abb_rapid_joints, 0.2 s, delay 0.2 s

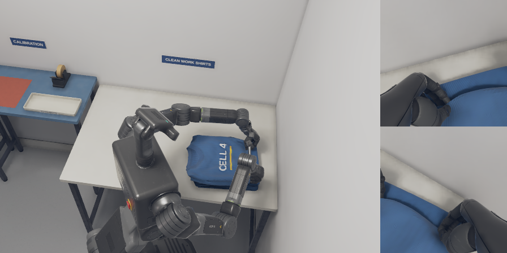R joints 42 1 -42 80 13 -89 75, 534 19 875, -11 38 -92, 86 -42 -28, 0, tips 14 49 120, 18 56 125, 4 52 123, -12 50 121, -28 52 110. L joints 63 24 -61 59 59 -68 22, 607 163 875, -29 -7 -96, -95 17 27, 0, tips 17 -43 122, 21 -59 126, 5 -58 125, -13 -55 122, -27 -54 109. Torso joints 349. Base. Camera -226 -778 2444, 30 58 -76, 91 -42 4
T_ROB_R: MoveAbsJ [41.7,1.3,-41.5,79.9,13.4,-88.9,74.7], vmax, fine, tool0;
T_ROB_R: g_MoveTo 0.0;
T_ROB_R: Set_thumb [14.4,49.2,119.9];
T_ROB_R: Set_index [18.3,55.7,124.9];
T_ROB_R: Set_middle [4.2,51.6,123.5];
T_ROB_R: Set_ring [-12.0,50.3,121.0];
T_ROB_R: Set_little [-27.8,52.0,109.7];
T_ROB_L: MoveAbsJ [63.2,23.8,-61.5,58.8,58.9,-68.1,21.6], vmax, fine, tool0;
T_ROB_L: g_MoveTo 0.2;
T_ROB_L: Set_thumb [16.6,-43.2,121.7];
T_ROB_L: Set_index [21.1,-58.8,125.7];
T_ROB_L: Set_middle [4.6,-58.0,125.1];
T_ROB_L: Set_ring [-12.8,-54.6,122.4];
T_ROB_L: Set_little [-27.2,-54.5,109.3];
Set_torso [349.2];
Set_base [0.0,0.0,0.0];

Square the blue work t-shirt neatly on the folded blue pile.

T_ROB_R: MoveAbsJ [42.8,1.7,-41.5,78.6,15.5,-88.6,74.5], vmax, fine, tool0;
T_ROB_R: g_MoveTo 0.6;
T_ROB_R: Set_thumb [16.9,55.2,116.9];
T_ROB_R: Set_index [19.7,45.7,120.9];
T_ROB_R: Set_middle [4.2,51.6,123.0];
T_ROB_R: Set_ring [-13.0,53.8,122.0];
T_ROB_R: Set_little [-28.3,55.8,109.7];
T_ROB_L: MoveAbsJ [64.1,22.3,-61.5,55.7,59.8,-69.0,20.1], vmax, fine, tool0;
T_ROB_L: g_MoveTo 0.0;
T_ROB_L: Set_thumb [17.1,-54.7,116.7];
T_ROB_L: Set_index [20.1,-47.8,121.2];
T_ROB_L: Set_middle [4.6,-53.5,122.6];
T_ROB_L: Set_ring [-12.8,-55.6,121.4];
T_ROB_L: Set_little [-27.7,-57.4,109.3];
